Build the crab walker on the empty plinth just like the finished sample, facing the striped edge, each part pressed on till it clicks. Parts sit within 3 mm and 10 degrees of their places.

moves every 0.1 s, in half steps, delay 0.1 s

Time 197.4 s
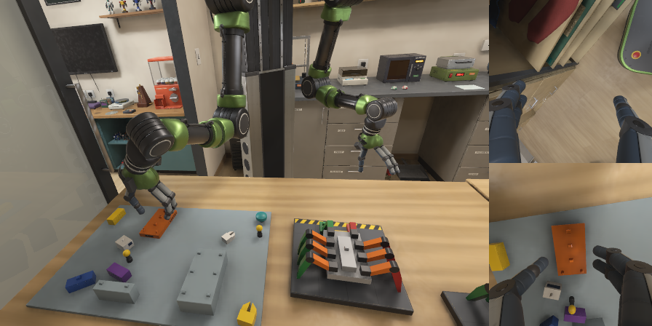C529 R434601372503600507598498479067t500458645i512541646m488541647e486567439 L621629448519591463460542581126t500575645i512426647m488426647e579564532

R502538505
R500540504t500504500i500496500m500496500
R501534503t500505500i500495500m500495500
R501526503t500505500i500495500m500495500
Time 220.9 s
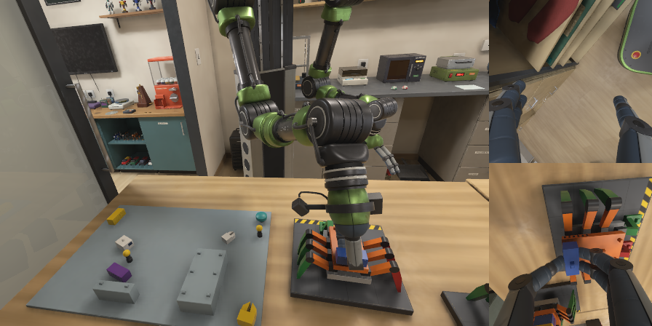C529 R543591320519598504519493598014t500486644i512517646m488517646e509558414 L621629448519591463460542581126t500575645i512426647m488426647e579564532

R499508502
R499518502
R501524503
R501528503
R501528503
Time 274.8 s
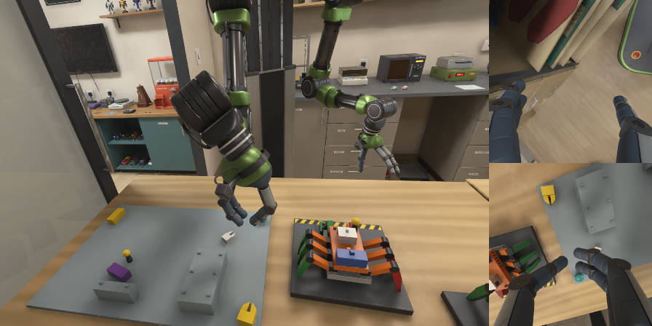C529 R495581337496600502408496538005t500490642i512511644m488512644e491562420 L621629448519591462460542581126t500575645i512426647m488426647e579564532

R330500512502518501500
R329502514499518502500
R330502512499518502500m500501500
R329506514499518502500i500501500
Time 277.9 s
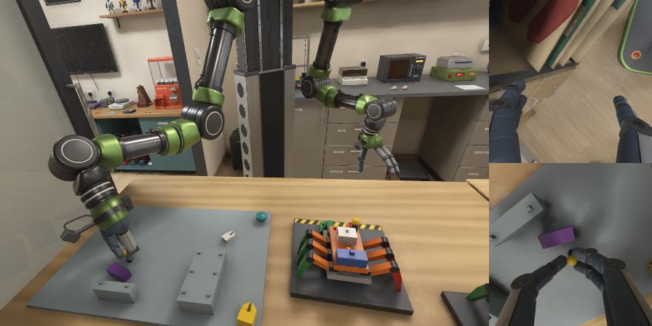C529 R427606342496600504420494560007t500487646i512511647m488511647e467557419 L621629448519591463460542581126t500575645i512426647m488426647e579564532

Rt500508496i500494497m500494497
hold
Rt500508497i500493497
R501492503m500494497
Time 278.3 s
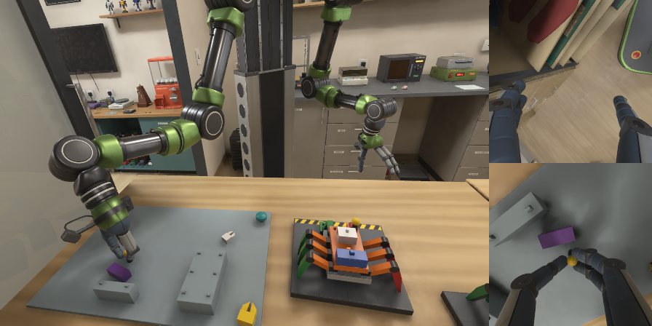C529 R427606342496600504420494560005t500488644i512511647m488510647e467557419 L621629448519591463460542581126t500575645i512426647m488426647e579564532

R501484503
R501472503
R501462503
R501468503
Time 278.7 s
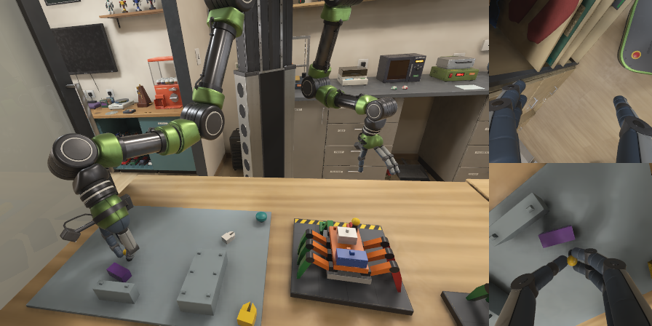C529 R427604342496600504420494560005t500488645i512510646m488510646e467557419 L621629448519591463460542581126t500575645i512426647m488426647e579564532

R501478503
hold
hold
hold
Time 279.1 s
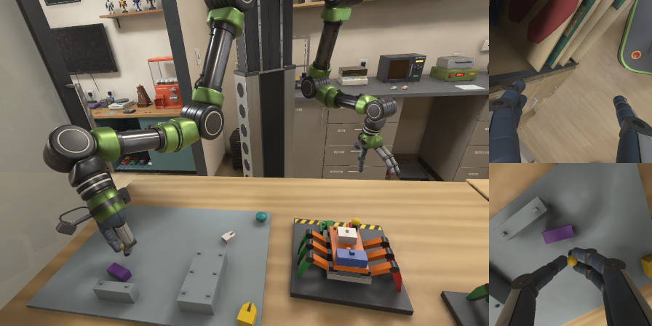C529 R427601342496600504420494560005t500488645i512510646m488510646e467557419 L621629448519591463460542581126t500575645i512426647m488426647e579564532

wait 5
R503474503
R509446504
R533414503498498499500
R564396503
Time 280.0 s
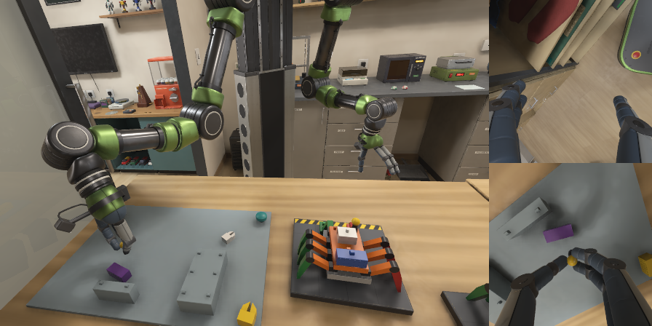C529 R427598342496600504420495560005t500488645i512510646m488510646e467557418 L621629448519591463460542581126t500575645i512426647m488426647e579564532

R601402502500496500500
R629420503501494498500
R649444503501492498500
R658462502
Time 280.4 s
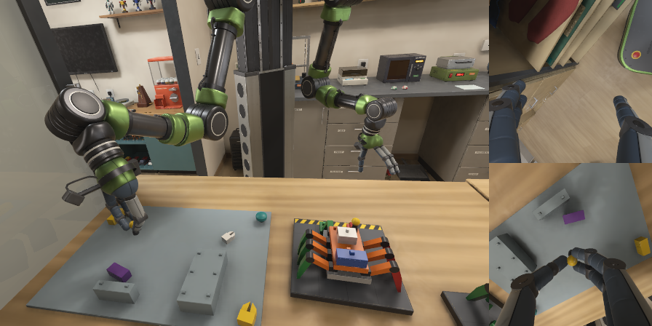C529 R440583342496600503419495558005t500488645i512510646m488510646e471558418 L621629448519591463460542581126t500575645i512426647m488426647e579564532

R662476504499494497500
R664486503499494497500
R666490503500492496500
R666494503500492496500
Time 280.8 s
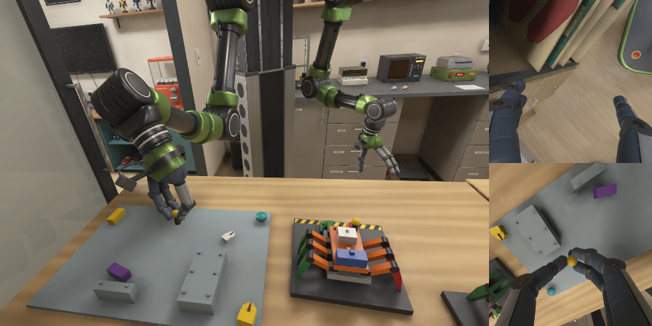C529 R465578341496600503417495555005t500488645i512510646m488510646e481561421 L621629448519591463460542581126t500575645i512426647m488426647e579564532

R666496503500492496500
R664498503499492497500
R664498503
R664500503499494497500
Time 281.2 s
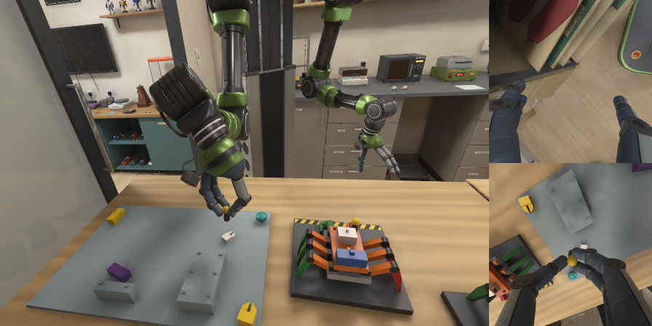C529 R491578341497600503414496552005t500488645i512510646m488510646e489563423 L621629448519591463460542581126t500575645i512426647m488426647e579564532

R666500503499494497500
R666500503500492496500
R664502503500492496500
R660504503
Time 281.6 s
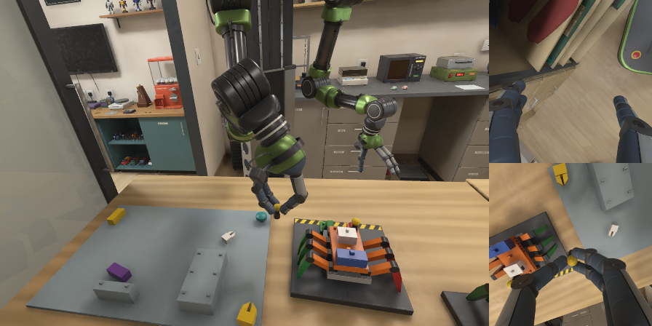C529 R517578341498600503413497549005t500488645i512510646m488510646e497563424 L621629448519591463460542581126t500575645i512426647m488426647e579564532

R636514502499494497500
R608522502
R566528502
R533530503
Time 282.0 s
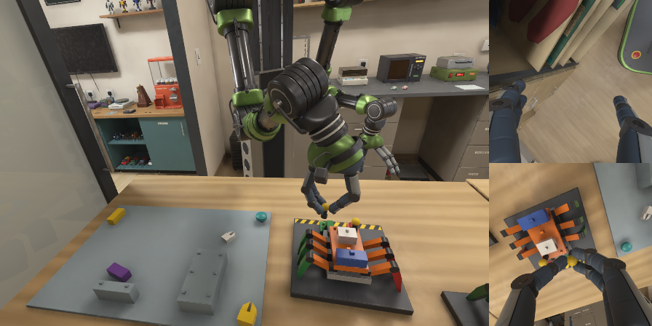C529 R540580341499600503411498546005t500488645i512510646m488510646e504562422 L621629448519591463460542581126t500575645i512426647m488426647e579564532

R512526503
hold
R499508502
hold
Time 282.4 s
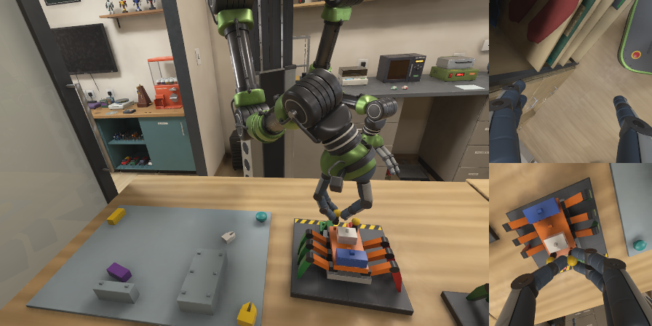C529 R544584341499600502411498545005t500488645i512510646m488510646e504563423 L621629448519591462460542581126t500575645i512426647m488426647e579564532

hold
R499500502
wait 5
R497498501
hold
hold
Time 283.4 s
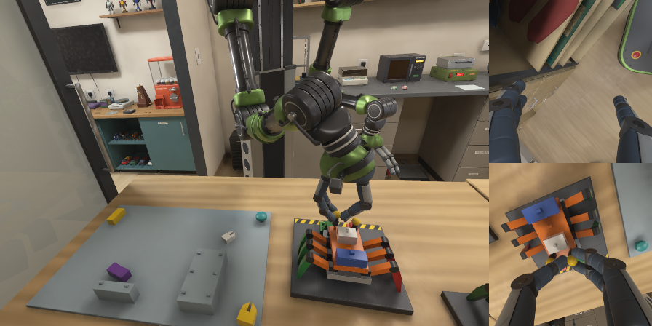C529 R544585341499600502411498545005t500488645i512510646m488510646e504563423 L621629448519591462460542581126t500575645i512426647m488426647e579564532

hold
R498500499
R497502497501500498500
R497506497
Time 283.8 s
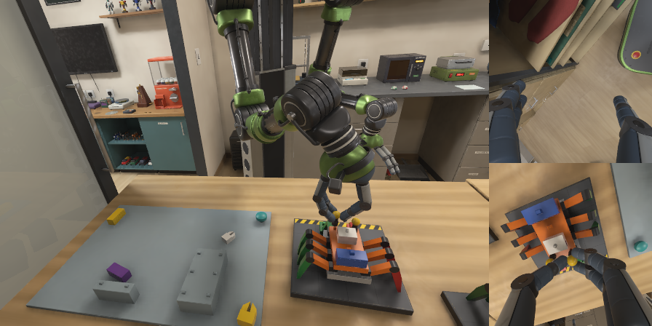C529 R544585341499600502411498545005t500488645i512510646m488510646e504563423 L621629448519591462460542581126t500575645i512426647m488426647e579564532

R498506499
R499508502
R500508504
R500508504
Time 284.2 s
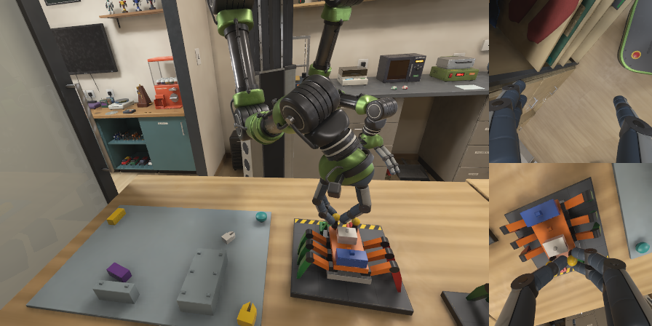C529 R543586340500600503411499545005t500488645i512510646m488510646e504563423 L621629448519591463460542581126t500575645i512426647m488426647e579564532

R498506504
R499504502i500493497m500495499
hold
hold
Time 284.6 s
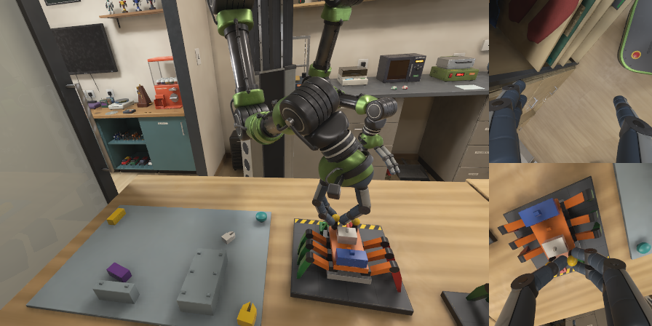C529 R543587340500600502411499545005t500488645i512510646m488510646e504563424 L621629448519591462460542581126t500575645i512426647m488426647e579564532

R499498502
R499492502
R499490502
R499490502
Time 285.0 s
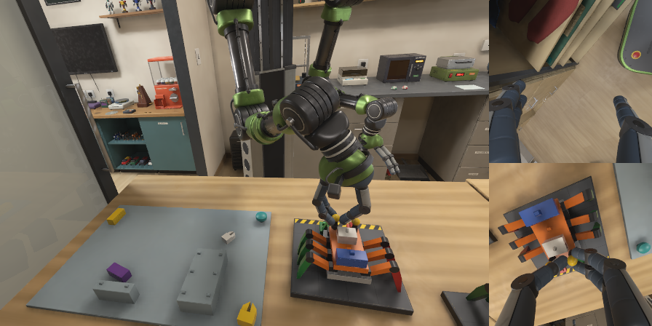C529 R544586340500600503411499545005t500488645i512510646m488510647e504563423 L621629448519591463460542581126t500575645i512426647m488426647e579564532

R499492502499500497500
hold
hold
hold
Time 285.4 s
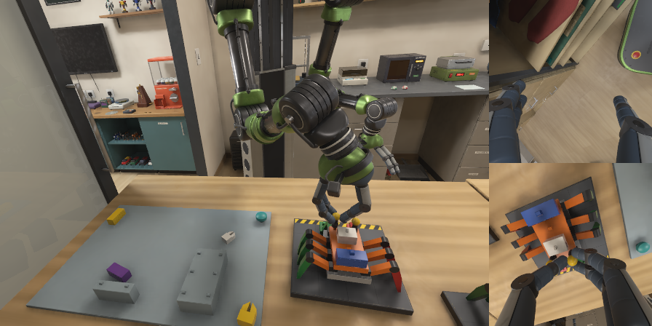C529 R544586340501600502411500545005t500488645i512510646m488510647e504563423 L621629448519591462460542581126t500575645i512426647m488426647e579564532

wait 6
R500498504502500501500
R500500504
R500504504
R501506503m500494497
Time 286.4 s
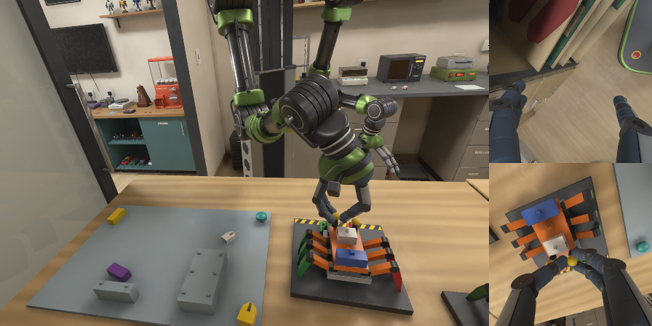C529 R544585341501600503411500545005t500488645i512510646m488510647e504563423 L621629448519591462460542581126t500575645i512426647m488426647e579564532

R501508503
R499508502
hold
R499504502
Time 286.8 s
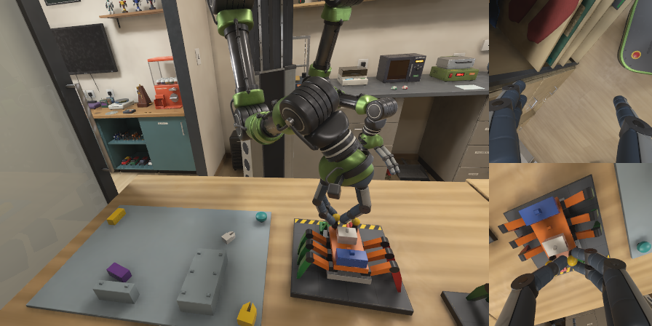C529 R544587341501600503411499545005t500488645i512510646m488510646e504563424 L621629448519591462460542581126t500575645i512426647m488426647e579564532

hold
hold
hold
Rt500505498i500495498m500496498
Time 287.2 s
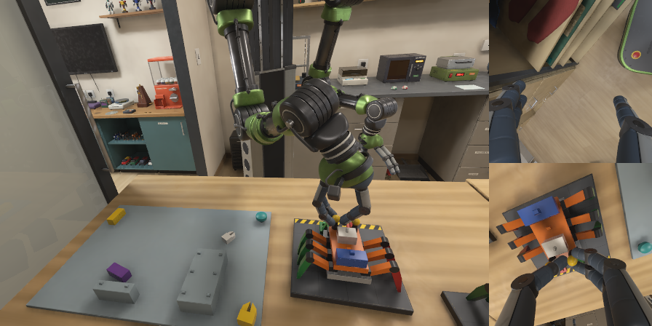C529 R544587341501600503411499545005t500488645i512510646m488510646e504563424 L621629448519591462460542581126t500575645i512426647m488426647e579564532

Rt500502499i500498499m500499499
Rt500499500i500501500m500501500
Rt500498500i500502500m500502500
Rt500497500i500503500m500503500
R498496504t500497500i500503500m500503500
R498494504
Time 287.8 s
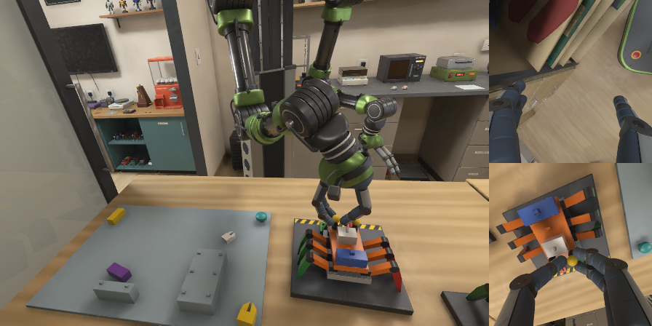C529 R544587341501600503411499545009t500486645i512512646m488512646e504563424 L621629448519591462460542581126t500575645i512426647m488426647e579564532

R499492502t500499500i500502500m500502500
R499486502i500502500m500502500
R499478502499498502500t500499500
R501476503499498506500t500499501
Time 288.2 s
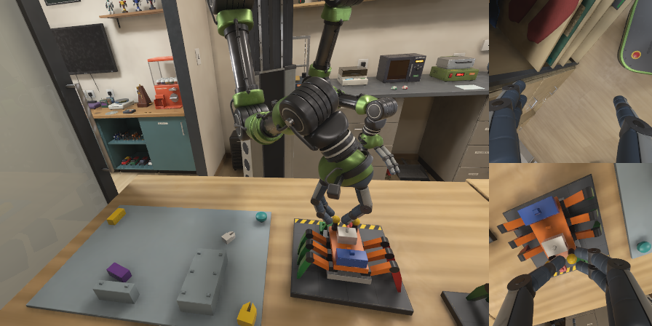C529 R544587341501600503411499545014t500484645i512515646m488515646e504563424 L621629448519591462460542581126t500575645i512426647m488426647e579564532

R503478503497500512500
hold
hold
R499496502
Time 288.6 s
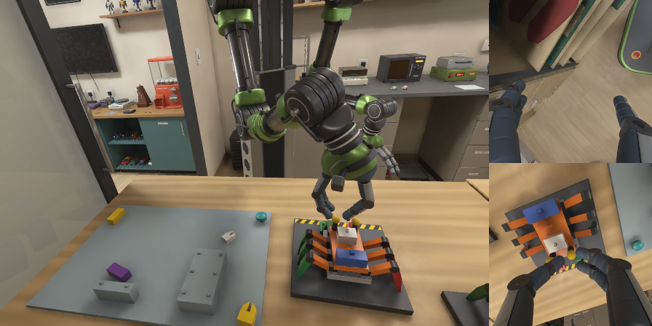C529 R544583341497600502411496545016t500483646i512516647m488516646e505562422 L621629448519591463460542581126t500575645i512426647m488426647e579564532

hold
hold
Rt500506500i500495500m500496500
hold
Rt500506500i500495500m500496500
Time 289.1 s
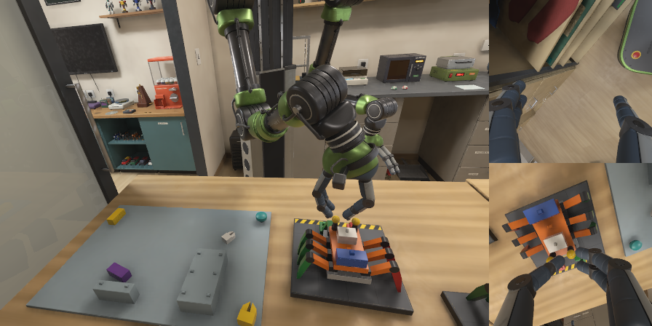C529 R544583341495600502411495545015t500484646i512515647m488515646e505562422 L621629448519591462460542581126t500575645i512426647m488426647e579564532

Rt500506500i500495500m500495500
Rt500506500i500495500
Rt500505500i500495500m500495500
Ri500495500m500495500
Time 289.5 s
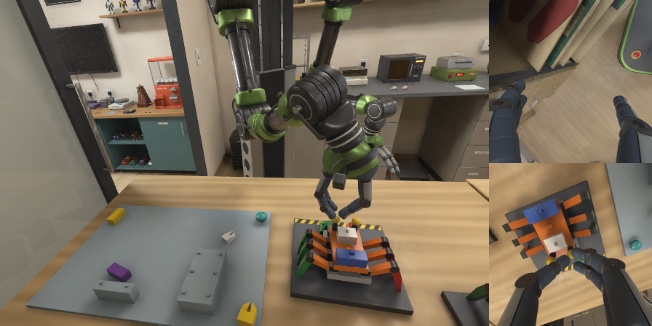C529 R544583341495600502411495545001t500492646i512509647m488510646e505562422 L621629448519591462460542581126t500575645i512426647m488426647e579564532

Rm500495500
R499500502t500509496i500494498m500494498
Rt500516491i500488494m500489494
R499502502t500520488i500485492m500486492
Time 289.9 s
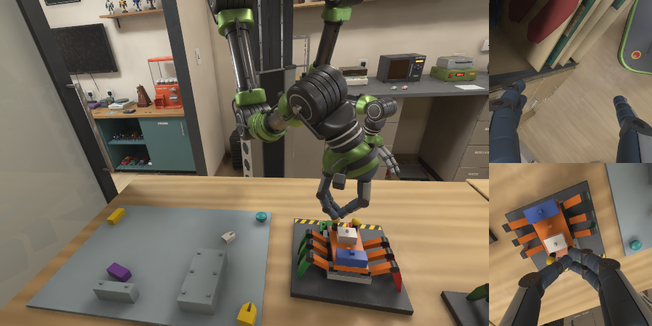C529 R544583341496600502411495545000t500495646i512505647m488505647e505562422 L621629448519591462460542581126t500575645i512426647m488426647e579564532

R499506502t500518489i500484492m500486493
R499510502
R499516502t500510494i500490495m500492496
R499520502t500504498i500496498m500497499
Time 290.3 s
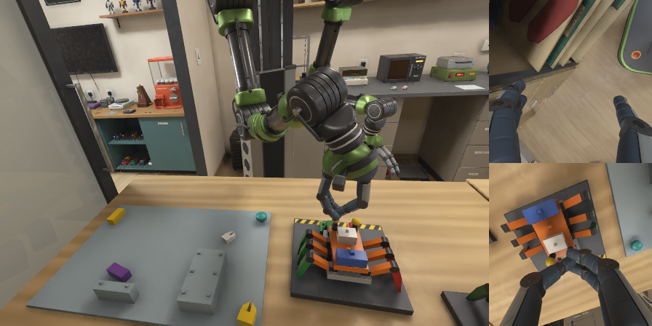C529 R544584341496600502411495545000t500499643i512503645m488503645e505562423 L621629448519591462460542581126t500575645i512426647m488426647e579564532

R498526504t500497501i500501500m500502501
R497530503t500502499i500496498m500497499
R497532503t500514491i500486492m500487493
R497534503t500524483i500476486m500477486
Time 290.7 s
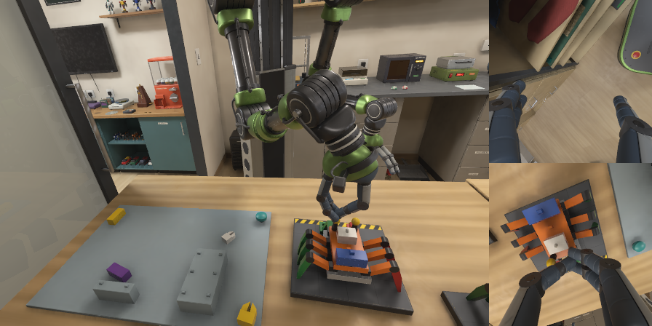C529 R544585341496600501411496545000t500500642i512505646m488506646e505562423 L621629449519591462459542581126t500575645i512426647m488426647e579564532

Rt500524482i500475485m500476485
Rt500521485i500478487m500479487
Rt500519488m500481489
R486522507504500502500i500482489
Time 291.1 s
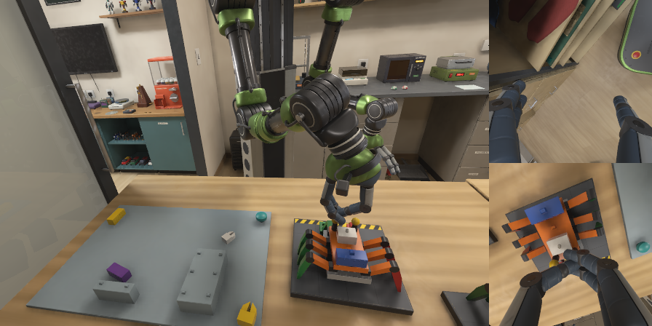C529 R546586340496600501411496545000t500506636i512498642m488500642e505563423 L621629448519591462459542581126t500575645i512426647m488426647e579564532

Ri500481489
Rt500519489m500482490
R488524508
Rt500518488i500482489
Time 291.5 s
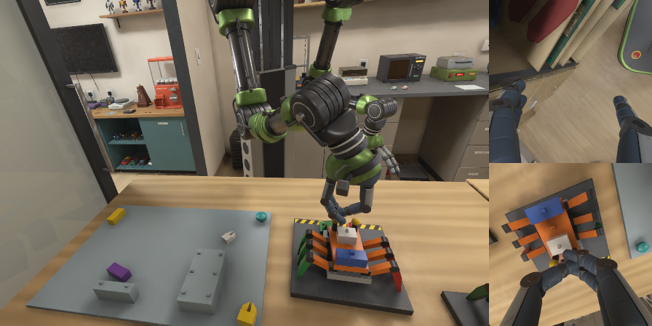C529 R545586340496600501411496545000t500506637i512498642m488499643e505562423 L621629448519591462459542581126t500575645i512426647m488426647e579564532

R486518507i500483489
R486508507i500483490m500483490
R486496507t500517487
R488484508i500484490
R469470511500502500500t500513489i500488492m500487492
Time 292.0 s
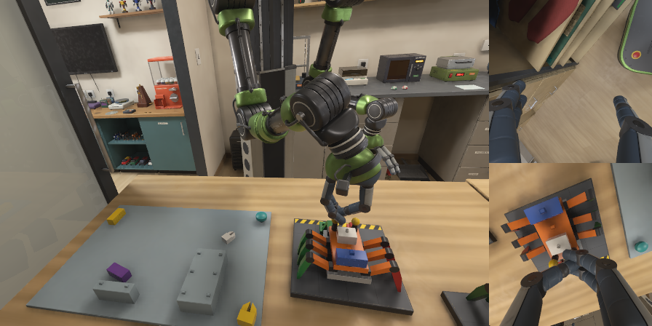C529 R545586340495600502411495545000t500506637i512497642m488499643e505563423 L621629448519591462459542581126t500575645i512426647m488426647e579564532

R439452515497508501500t500497499i500503500m500502500
R400452525495514502500t500476505i500521505m500519504
R366466534495518502500t500469506i500526506m500525505
R345482538495520502500t500471507i500525506
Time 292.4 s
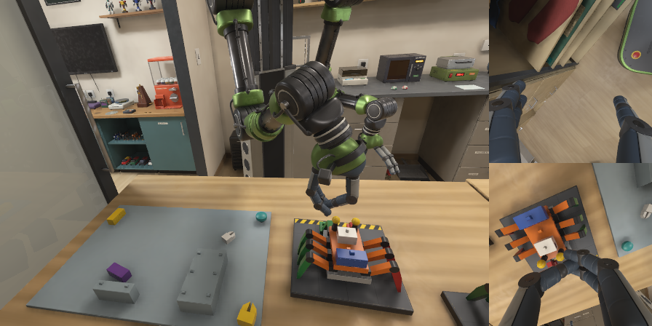C529 R537581342495600501412495548000t500502636i512500643m488502643e503563424 L621629448519591462460542581126t500575645i512426647m488426647e579564532

R333492540494522504500t500484504
R330500541494522504500t500495502i500505501m500505501
R330510541494522504500i500501499m500501500
R339532540494522504500t500501501
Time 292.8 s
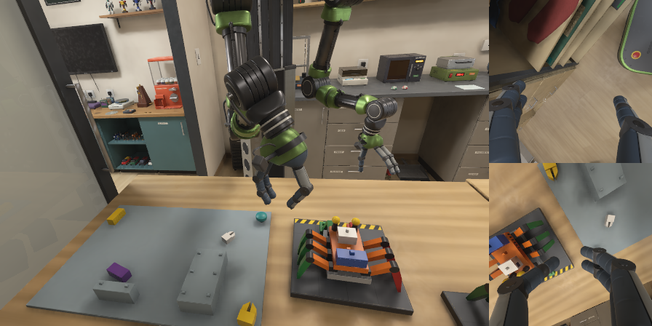C529 R512578348494600498418496558032t500475644i512524648m488524648e496566433 L621629448519591462460542581126t500575645i512426647m488426647e579564532

R354564536496520505500m500499499
R387588530496516505500m500499499
R426600521i500499499
R460590511i500499500
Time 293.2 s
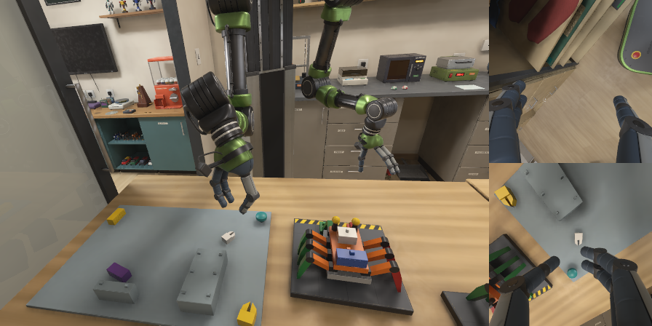C529 R489586353493600496425497566031t500475645i512523647m488523647e492568443 L621629448519591462460542581126t500575645i512426647m488426647e579564532

R484570506
R494548504t500501501i500499500m500499500
R498528504
R499516502
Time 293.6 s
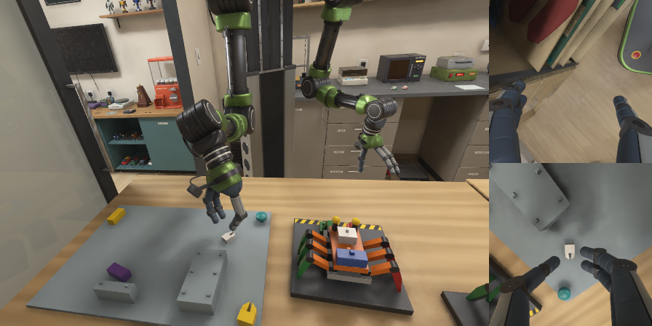C529 R484598355492600496426496568030t500476645i512523647m488523647e493569449 L621629448519591463460542581126t500575645i512426647m488426647e579564532

hold
hold
hold
hold
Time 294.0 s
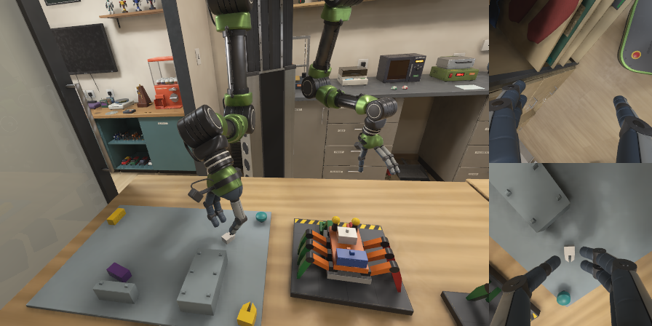C529 R484601355491600496427496568029t500476646i512522647m488522647e493569450 L621629448519591463460542581126t500575645i512426647m488426647e579564532

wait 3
R501514503500506500500
R503530503500510500500
R503544503
R503546503500506500500t500505500i500495500m500495500
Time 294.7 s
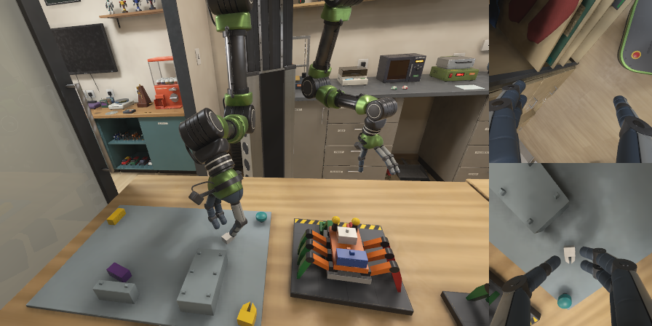C529 R484603355491600496429496570029t500476646i512522647m488522647e493569451 L621629448519591463460542581126t500575645i512426647m488426647e579564532

R501538503t500506500i500494500m500494500
R501528503t500506500i500494500m500494500
R499518502t500506500i500494500m500494500
Rt500506500i500494500m500494500
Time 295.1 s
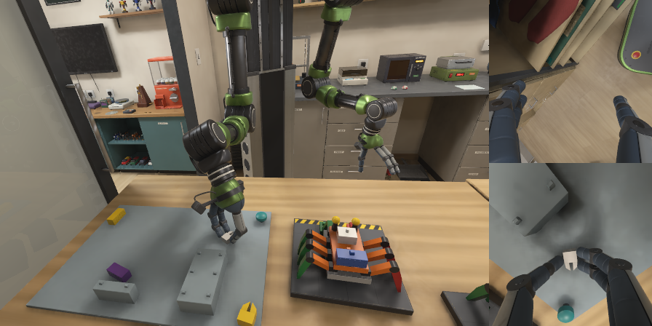C529 R484609355491600497430496571018t500482646i512517647m488517647e494569452 L621629448519591462460542581126t500575645i512426647m488426647e579564532

Rt500507497i500494498m500494498
R499506502t500520490i500484493m500484493
Rt500532481i500475487m500475487
Rt500534479i500473486m500472486
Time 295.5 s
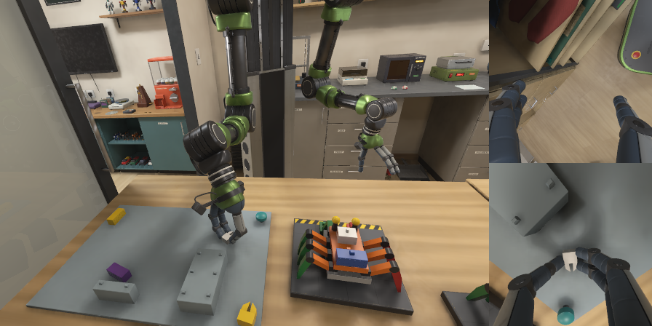C529 R484610355491600496430496571014t500484645i512515647m488515647e494569453 L621629448519591462460542581126t500575645i512426647m488426647e579564532

Ri500472486m500472486
hold
R499498502t500532481
R499490502
R499476502
